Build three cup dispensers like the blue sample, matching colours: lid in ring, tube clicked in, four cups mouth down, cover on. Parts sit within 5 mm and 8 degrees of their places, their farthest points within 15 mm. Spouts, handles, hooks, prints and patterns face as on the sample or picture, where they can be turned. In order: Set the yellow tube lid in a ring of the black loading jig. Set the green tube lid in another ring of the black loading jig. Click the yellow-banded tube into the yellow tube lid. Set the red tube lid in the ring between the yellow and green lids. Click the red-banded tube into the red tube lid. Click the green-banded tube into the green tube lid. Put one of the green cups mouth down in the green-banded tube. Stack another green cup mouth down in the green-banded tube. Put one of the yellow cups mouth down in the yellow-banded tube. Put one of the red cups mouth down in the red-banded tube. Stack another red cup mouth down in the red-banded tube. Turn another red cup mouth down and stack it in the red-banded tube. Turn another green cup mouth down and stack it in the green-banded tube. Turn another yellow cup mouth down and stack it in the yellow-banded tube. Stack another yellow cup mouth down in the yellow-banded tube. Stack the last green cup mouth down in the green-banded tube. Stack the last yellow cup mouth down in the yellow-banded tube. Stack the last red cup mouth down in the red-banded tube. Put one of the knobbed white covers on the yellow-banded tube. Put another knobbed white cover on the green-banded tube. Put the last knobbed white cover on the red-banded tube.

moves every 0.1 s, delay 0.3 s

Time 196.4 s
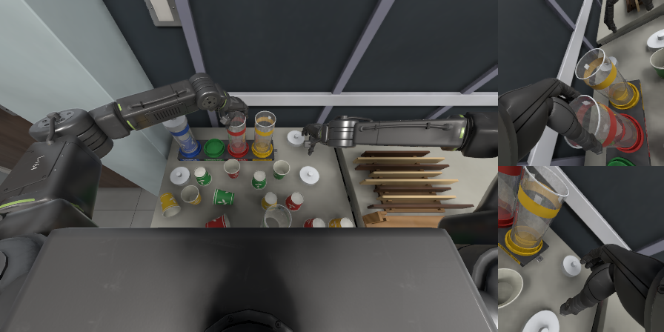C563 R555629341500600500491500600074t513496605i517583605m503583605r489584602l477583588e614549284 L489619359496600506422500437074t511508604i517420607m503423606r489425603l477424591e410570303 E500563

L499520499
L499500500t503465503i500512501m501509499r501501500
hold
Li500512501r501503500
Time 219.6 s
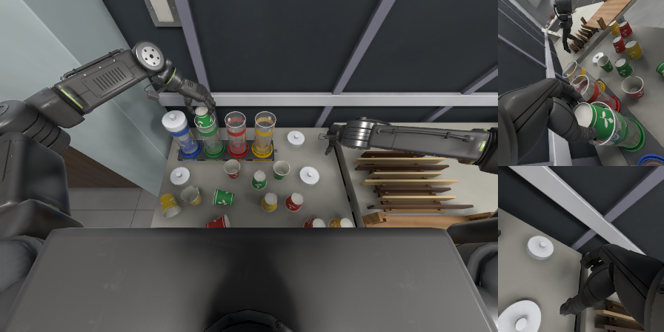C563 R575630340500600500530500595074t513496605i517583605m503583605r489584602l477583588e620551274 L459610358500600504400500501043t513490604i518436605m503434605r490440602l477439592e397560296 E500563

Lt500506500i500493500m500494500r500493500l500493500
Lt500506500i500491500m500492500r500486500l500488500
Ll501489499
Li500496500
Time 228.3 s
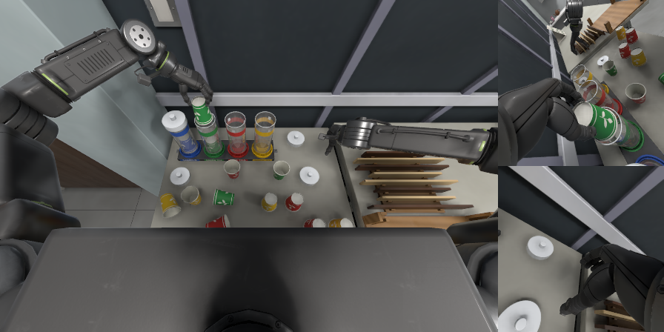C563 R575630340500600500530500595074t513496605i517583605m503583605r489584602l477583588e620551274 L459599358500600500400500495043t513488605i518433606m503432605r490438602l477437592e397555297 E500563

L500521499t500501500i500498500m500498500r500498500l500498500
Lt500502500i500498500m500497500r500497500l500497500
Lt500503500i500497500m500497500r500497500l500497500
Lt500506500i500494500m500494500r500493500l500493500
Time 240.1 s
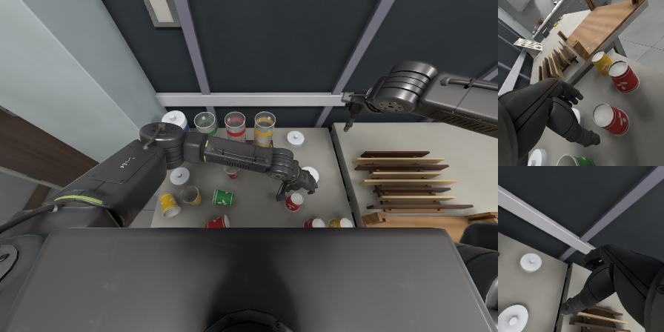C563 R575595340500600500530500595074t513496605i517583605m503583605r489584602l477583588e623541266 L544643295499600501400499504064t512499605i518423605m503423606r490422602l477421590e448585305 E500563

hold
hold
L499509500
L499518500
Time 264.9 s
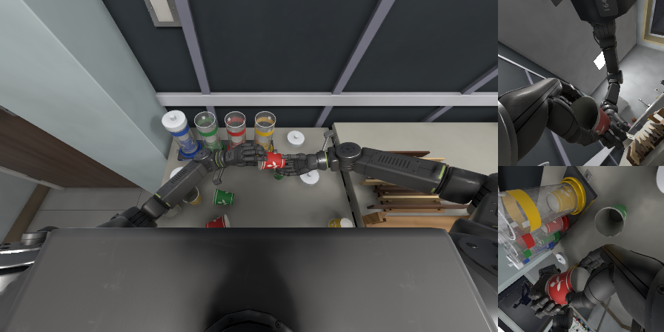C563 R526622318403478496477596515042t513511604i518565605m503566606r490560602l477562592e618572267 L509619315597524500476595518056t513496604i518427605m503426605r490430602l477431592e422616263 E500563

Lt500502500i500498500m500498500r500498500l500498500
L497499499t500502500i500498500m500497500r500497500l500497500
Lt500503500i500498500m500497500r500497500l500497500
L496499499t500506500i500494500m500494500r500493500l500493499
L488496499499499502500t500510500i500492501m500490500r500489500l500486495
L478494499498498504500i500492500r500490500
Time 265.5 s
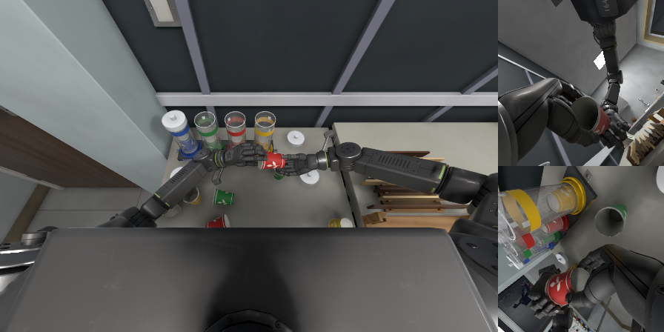C563 R526622318403478496477596515042t513511604i518565605m503566606r490560602l477561592e618572267 L509618315597524500476595518062t512498604i518424605m503423605r490427602l477428592e421616262 E500563

L470493500496495509500i500495500r500492500e473493485
R498498499 L467495501493492514500t500498500i500501499m500502500r500499500e468490482
R496490503504497497500 L466497503492490517500t500494501i500499499m500502500l500502501e463484484
R492481508508494495500 L466498504492490518500t500498500i500498499l499498499
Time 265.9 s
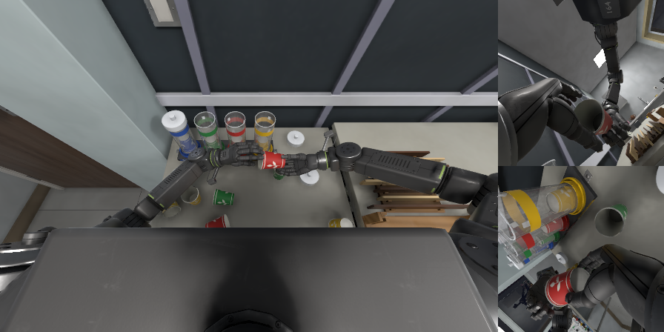C563 R526622318403477496477596515042t513511604i518565605m503566606r490560602l477561592e618572267 L501617316595531503469594514079t512507604i518417606m503414605r490415602l477414587e415614260 E500563

R486472514512491493500 L465500506492489518500t500498501i500495499l500501501
R480467517514489492500 L465501506491489518500t500496501i500497499m500502500l500502501
R476465519516488491500 L464503506491489518500t500501500i500499499m500501500l500501500
R476466519517487490500 L464503505492490518500t500497500i500498499l500502501
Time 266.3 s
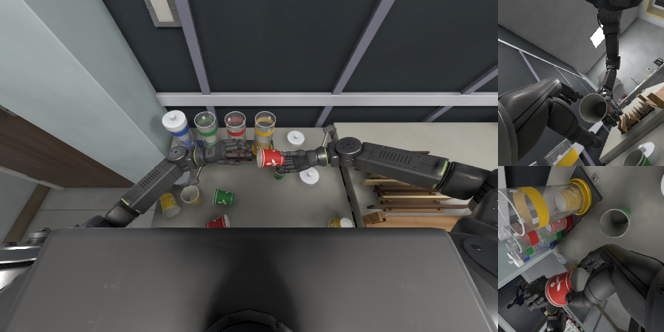C563 R524617320402483489481596521041t513511604i518565605m503565606r490560602l477561592e618569270 L491617318586550509450587501074t512504605i518418607m503416605r490417602l476414587e402607255 E500563

R477469519517487490500 L463504505492490518500t500498500
R478472519517488490500 L463504506492489519500i500496499m500501500e467459501
R479475520516488490500 L463505506492489519500t500498500e470457503
R480477520516488490500 L464506506492489519500t500498500e474458504
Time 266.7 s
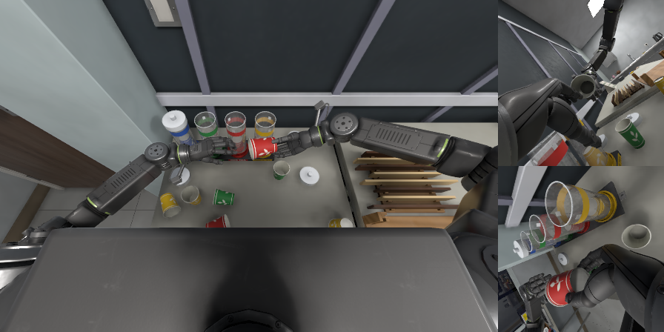C563 R516606327404498471487592537041t513511604i518565605m503565606r490560602l477561592e614564280 L478619320572569514433573485070t513501605i517419607m503417605r490417602l477416588e389596253 E500563

R481480520516487490500 L466507505492489518500t500505499i500499499m500499500e479461505
R482483519517487490500 L469507505492490519500i500501499
R483486519517487491500 L471507505491490519500i500501499
R484488519517488491500 L473507505491490519500i500502500
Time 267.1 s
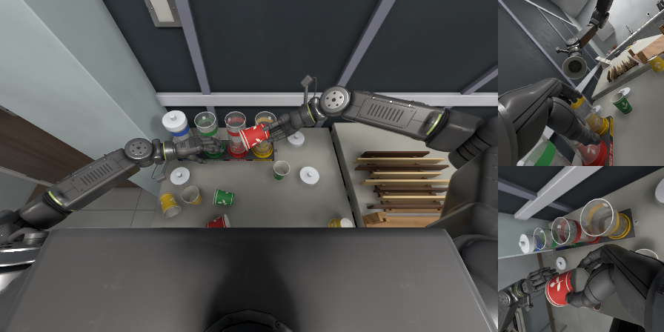C563 R509598334411516459491585553041t513511604i518565605m503565606r490560602l477561592e608559290 L465622323552584514421554469069t513499605i517418606m503418605r490417602l477417588e380581254 E500563

R485491519517488491500 L475508505491489519500
R485492519517488490500e475485521 L476508504492489519500i500495498
R485493518517488490500 L477508505492489519500
R486493517517487490500 L480508504492489518500
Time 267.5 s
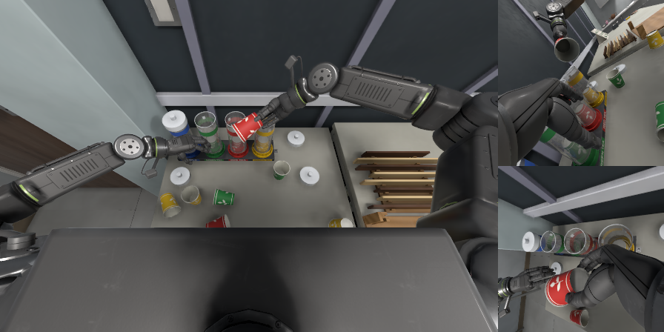C563 R503594341422538450491572569041t513511604i518565605m503565606r490560602l477561592e600555298 L453626325527596509416528453071t512504605i517425608m503417605r490417602l477417588e376571256 E500563

R486494516516487490500 L486508504493491516500
R486493515516488490500 L492507502494492513500
R486493514517488490500 L497504501497495509500
R486492513517488490500
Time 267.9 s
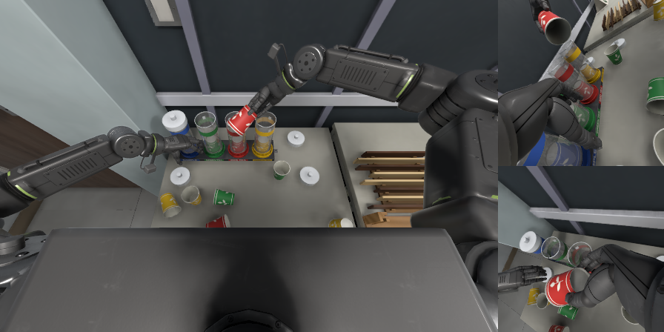C563 R499593347435555448487560579041t513511604i518565605m503565606r490560602l477561592e592550304 L446629326508600502419508442073t512504605i517421607m503417605r490417602l477417588e376569258 E500563

R486492512517487491500
R486492511517487491500
R486492510517488490500
R486492509517488490500
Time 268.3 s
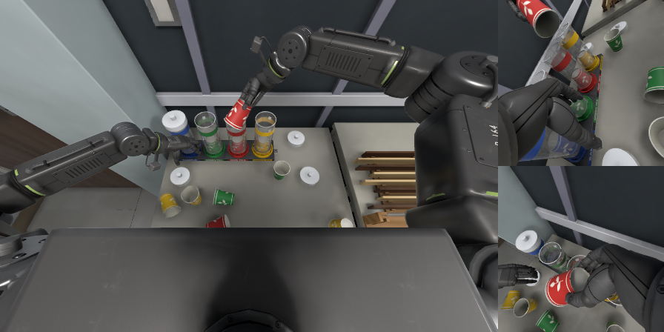C563 R494591353452574453479543588041t513511604i518565605m503565606r490560602l477561592e583546309 L445630326500600500421500439073t512504605i517421607m503417605r490417602l477417588e377571260 E500563

R486491508517488490500e479484506
R487491507517487491500
R488494505516487491500
R491499503516487491500
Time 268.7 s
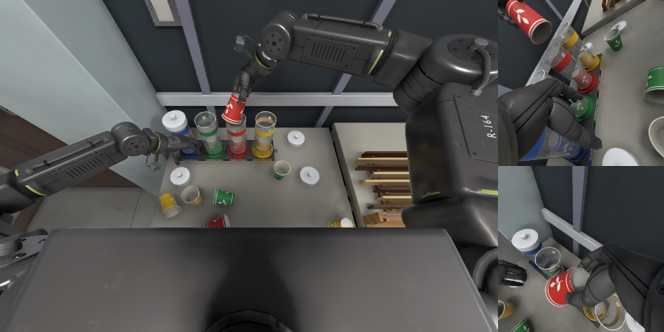C563 R489589357469588463470528591041t513511604i518565605m503565606r490560602l477561592e576541311 L445630326500600500421500439073t512504605i517421607m503417605r490417602l477417588e377571260 E500563

R494505501517487490500
R497510499517488490500
R499513497517488490500
R500513497516488491500
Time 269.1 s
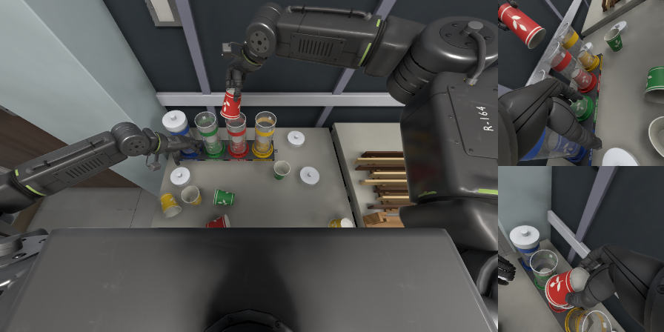C563 R487590359484596478458514590041t513511604i518565605m503565606r490560602l477561592e571538312 L445630326500600500421500439073t512504605i517421607m503417605r490417602l477417588e377571260 E500563

R500512497514489492500
R500510497511491493500
R500506497507494496500
hold
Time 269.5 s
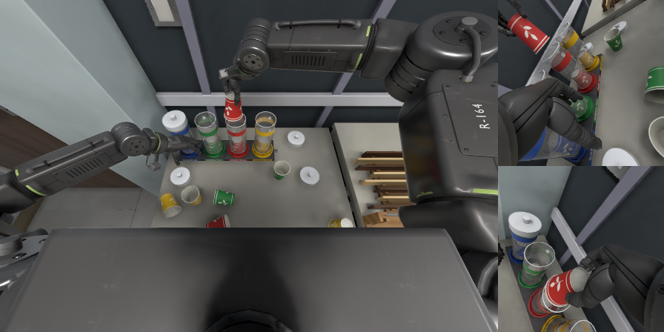C563 R486594359497600495446503584041t513511604i518565605m503565606r490560602l477561592e570537313 L445630327500600500421500439073t512504605i517421607m503417605r490417602l477417588e377571260 E500563

hold
hold
hold
hold
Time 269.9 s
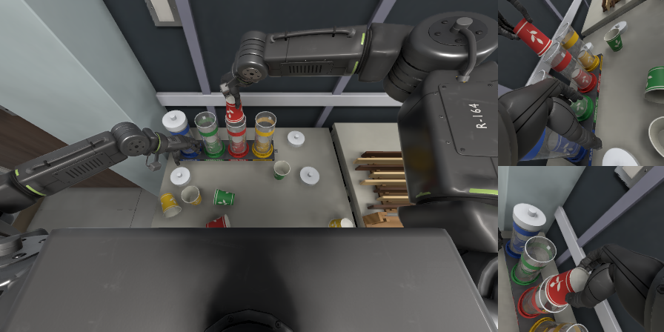C563 R486596359500600499443501582041t513511604i518565605m503565606r490560602l477561592e570537313 L445630327500600500421500439073t512504605i517421607m503417605r490417602l477417588e377571260 E500563

R502499499 L502500499
R503499499 L503500498
hold
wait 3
R501509498500500499500e496501501
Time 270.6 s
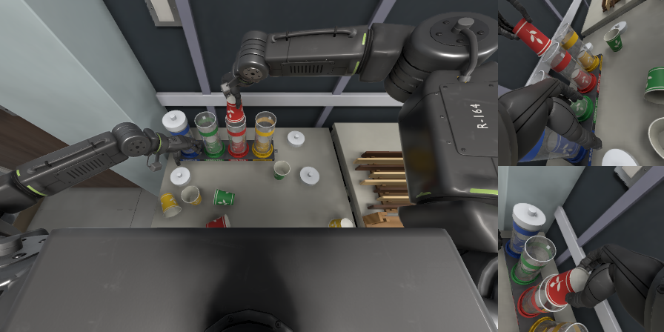C563 R487596359500600499443501582041t513511604i518565605m503565606r490560602l477561592e570537313 L446630326500600500421500439073t512504605i517421607m503417605r490417602l477417588e377571260 E500563

R501520498500500498500
R500531498
R500535499t499504500m501498499
R501536499t500501500i500499500m500499500
R502532499t500499500i500501500m500501500r500501500l500501500
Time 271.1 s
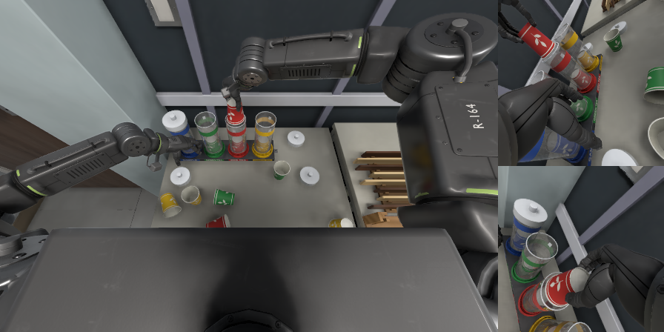C563 R487603359502600499443502582041t513511604i518565605m503565606r490560602l477561592e569539313 L446630326500600500421500439073t512504605i517421607m503417605r490417602l477417588e377571260 E500563

R502520498t500499500i500502500m500502500r500502500l500502500
R501509498t500498500i500503500m500502500r500503500l500503500
Rt500497500i500503500m500503500r500503500l500503500
Rt500495500i500506500m500506500r500507500l500507500
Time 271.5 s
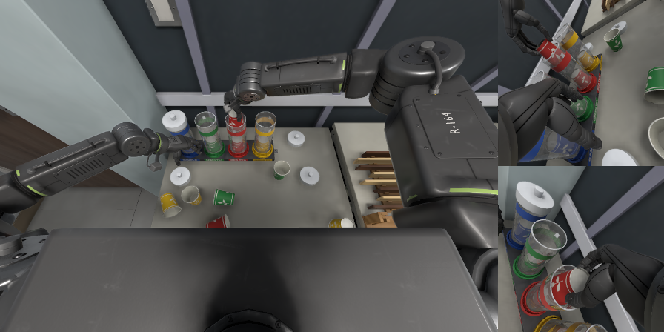C563 R487612359502600499443502582044t513510605i518566605m503567606r490561602l477562592e568546314 L446630326500600500421500439073t512504605i517421607m503417605r490417602l477417588e377571260 E500563

Rt500494500i500508500m500508500r500514500l501511500
Rr500512500
Rt500498500
Rl500503499
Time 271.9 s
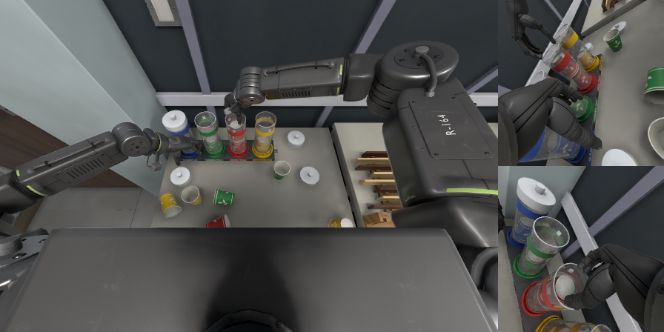C563 R487613359502600499443502582054t512505605i518572605m503573606r490568603l477570592e567547314 L446630326500600500421500439073t512504605i517421607m503417605r490417602l477417588e377571260 E500563

R501497499
R502486499e499488500
R504473497500499500500t500497500i500503500m500503500r500503500l500503499e506482498
R514465489500498500500t500491500i500509500m500508500r500509500l500507497e517477495
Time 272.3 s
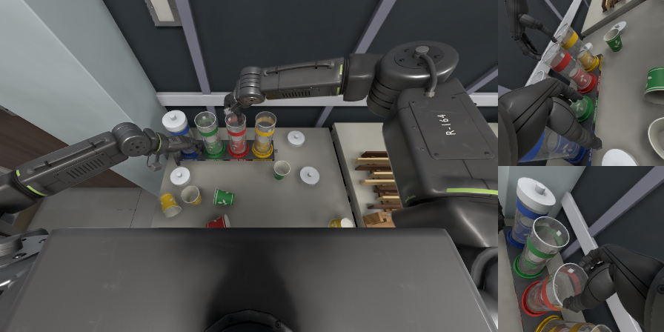C563 R487613359502600499443502582060t512503605i518575605m503576606r490576602l477577591e567546314 L446630326500600500421500439073t512504605i517421607m503417605r490417602l477417588e377571260 E500563

R525466480500497500500t500490500m500510500r500510500l499508496
R538477471500497501500i500507500
R546490465500497501500
R550502462500496500500
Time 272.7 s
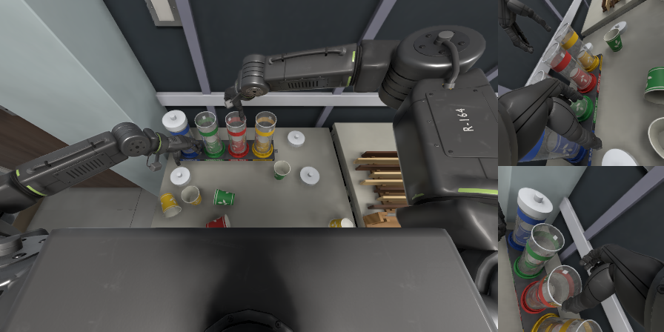C563 R491603356502600499442502581075t512495605i518583605m503583606r489583603l477583589e573539312 L446630326500600500421500439073t512504605i517421607m503417605r490417602l477417588e377571260 E500563

R550509461500496500500e550503474
R549515462499496500500e549506471
R549520463499496500500e547510468
R549526466499496500500e543514466
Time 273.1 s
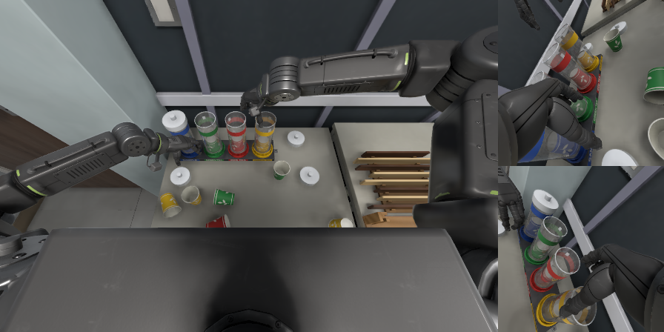C563 R506602344501600500438500579081t512493604i518586605m503586606r489586602l477583588e591538304 L445630326500600500421500439073t512504605i517421607m503417605r490417602l477417588e377571260 E500563

R548530469500497500500
R542537473500497500500
R535544478
R525549485499498500500
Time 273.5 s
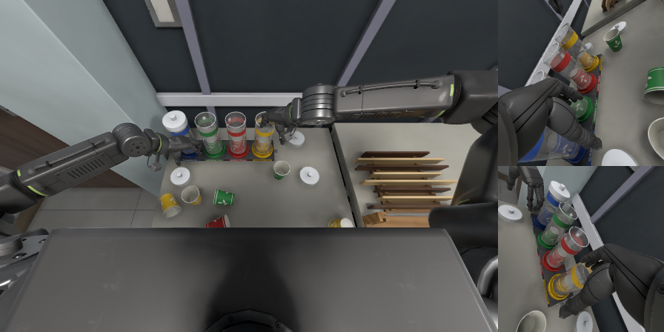C563 R525611331500600501435500576081t512493604i518586605m503586606r489586602l477583588e607543293 L445630326500600500421500439073t512504605i517421607m503417605r490417602l477417588e377571260 E500563

R516550490499498500500
R509550494500498500500
R505550496500498500500e495524503
R503545497
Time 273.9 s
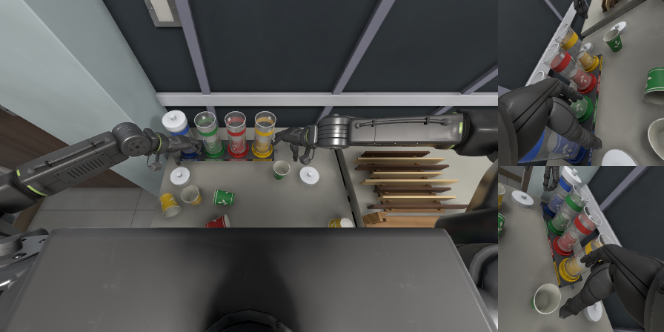C563 R533628326500600500433500574081t512493604i518586605m503586606r489586602l477583588e613552285 L445630327500600500421500439073t512504605i517421607m503417605r490417602l477417588e377571260 E500563

R502538498500499500500
R501524498501499500500
hold
R500502499
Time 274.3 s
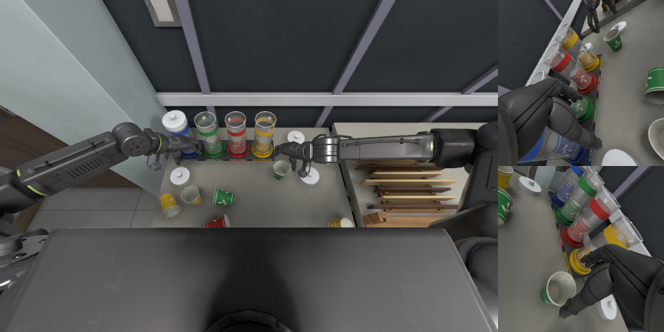C563 R534642326500600500432500573081t512493604i518586605m503586606r489586602l477583588e611560286 L445630326500600500421500439073t512504605i517421607m503417605r490417602l477417588e377571260 E500563

hold
hold
hold
hold
R499499500
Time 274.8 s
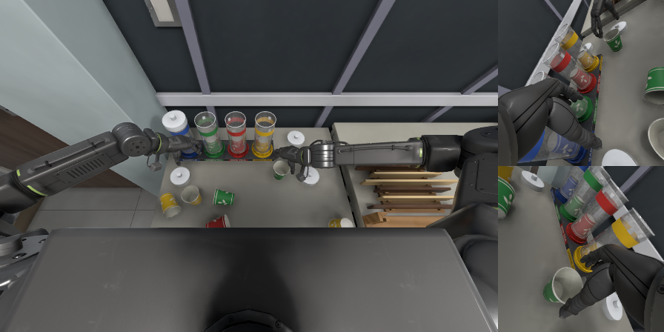C563 R534645326500600500431500572081t512493604i518586605m503586606r489586602l477583588e611562286 L445630326500600500421500439073t512504605i517421607m503417605r490417602l477417588e377571260 E500563

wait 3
R500509499
R500519499
R500526499499500500500
R501526499t500504500i500499500m500498499r500498500l500497502
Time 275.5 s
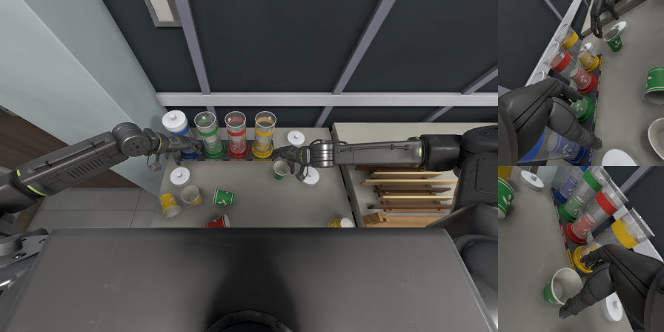C563 R534646326500600501431500572081t512493604i518586605m503586606r489586602l477583588e610563286 L445630326500600500421500439073t512504605i517421607m503417605r490417602l477417588e377571260 E500563

R501518499t500506500i500497500m500496500r500496500l500495502
R500509499i500497500m500496500
R500503499t500505500i500496500m500495500r500496500
Rt500505500i500496500m500495500r500496500l500495501
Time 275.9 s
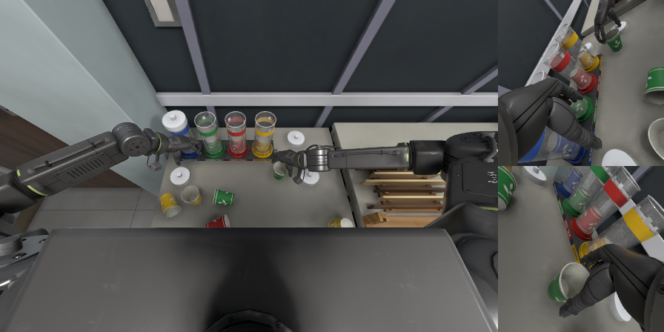C563 R534655326500600499431500572075t512496605i518584606m503584605r490584602l477580590e608568286 L445630326500600500421500439073t512504605i517421607m503417605r490417602l477417588e377571260 E500563

Rt500506500i500496500m500495500r500496500l500491501
Rt500506500i500496500m500495500r500496500
Rt500505500i500496500m500495500r500496500l500493500
Rt500500501i500501500m500495500r500496500l500494500
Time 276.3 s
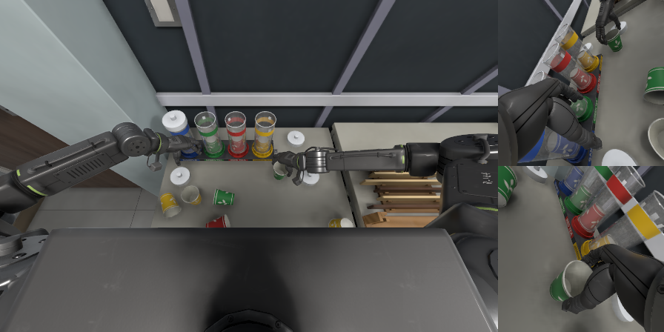C563 R534655326500600500431500572064t512502604i518579606m503579605r490579602l477573591e608569287 L445630326500600500421500439073t512504605i517421607m503417605r490417602l477417588e377571260 E500563

Rt500505500i500499500m500499500r500495500l500506500
Rt500507500r500497500
Ri500498500m500501500l500507500
Ri500497500m500498500r500499500l500501500
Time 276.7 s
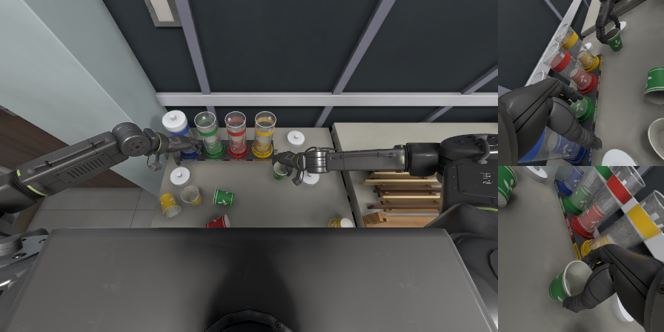C563 R534655326500600500431500572061t512503605i518578606m503576605r490574602l477567592e608569287 L445630326500600500421500439073t512504605i517421607m503417605r490417602l477417588e377571260 E500563

Rm500497500
R500497499 L500499499499500499500t500497500i501494498m500503500r500503500l500496498
R499485499501498501500 L500495499496497497500t500495500i501500498m500505500r500505500l500501500
R498470499502495503500 L499490500493494495500i500502498m500505500
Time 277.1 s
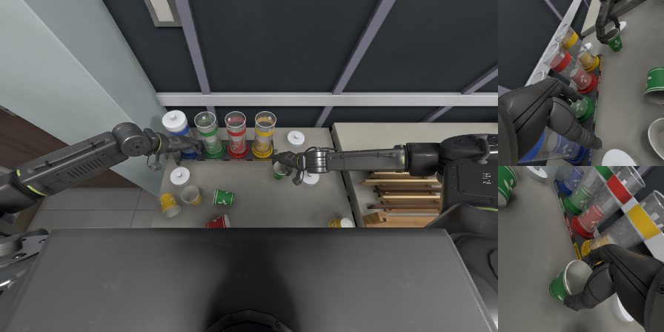C563 R534655326500600500431500572058t513506604i518577605m503577605r490573602l477574592e608569287 L445630326500600500421500439073t512504605i517421607m503417605r490417602l477417588e377571260 E500563

R492455497503490503500e508467503 L499485501489492492500i500496499m500501500l500505502
R485445495503485503500t500505500i500497500m500497500l500498500e504458508 L499482501487490490500t500494500i500497500m500502500r500502500l500504502
R480442494503481503500e498451513 L499480501485489489500t500499500i500499500m500501500r500501500l500496498
R476443493502479503500e493448516 L498480501485488489500t500496501i500506500m500502500l500498500
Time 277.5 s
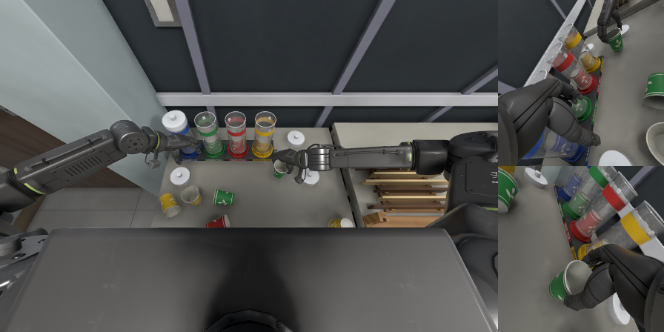C563 R533647326498600502427497569057t513507604i518577605m503576605r490573602l477574592e610564286 L445628326505600493425499434066t513500605i517421606m503422605r490421602l477418588e377570260 E500563

R474446493502478503500e487447516 L500480501485488489500t500502500i500499499l500502501
R473449493502478504500e483446516 L502480501485488489500i500502499l500503502
R473453492503479506500e474441517 L506481501484488489500t500499500i500498500l500504502
R472458492503479509500e466436517 L510483502484488488500t500495500i500501500m500501500
